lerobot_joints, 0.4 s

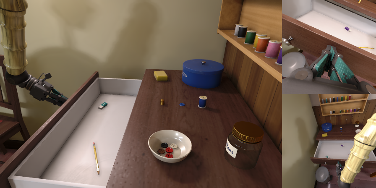R joints 125 -4 37 124 68 74 161, 642 -34 805, 65 -44 -61, -57 -82 0, 0. Torso joints 549. Camera 436 -906 1260, 54 71 -45, 80 -61 0
{"j1.pos": 125.0, "j2.pos": -4.0, "j3.pos": 36.7, "j4.pos": 124.4, "j5.pos": 67.6, "j6.pos": 74.3, "j7.pos": 161.4, "grip.pos": 0, "t1.pos": 549.0}

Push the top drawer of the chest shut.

{"j1.pos": 124.8, "j2.pos": -0.3, "j3.pos": 31.2, "j4.pos": 121.9, "j5.pos": 62.3, "j6.pos": 71.4, "j7.pos": 158.7, "grip.pos": 0, "t1.pos": 550.3}
